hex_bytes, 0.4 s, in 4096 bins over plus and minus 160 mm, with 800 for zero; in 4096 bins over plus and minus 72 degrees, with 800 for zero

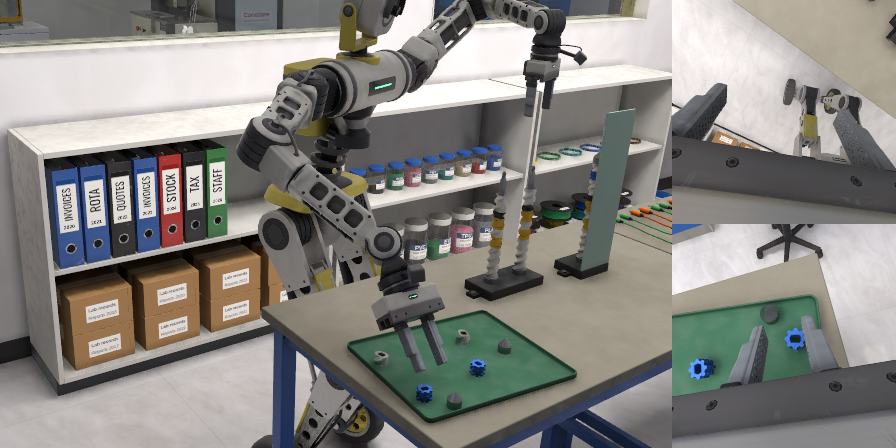R 183 668 1127, 38 74 -56, -83 1 -55, 36. L 522 409 1929, 0 100 0, -56 0 -83, 110. Base. Camera 741, 2 36 93, 100 -4 0

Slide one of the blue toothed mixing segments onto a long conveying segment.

8088328257F87FF80AABD800800800800800800000800800800
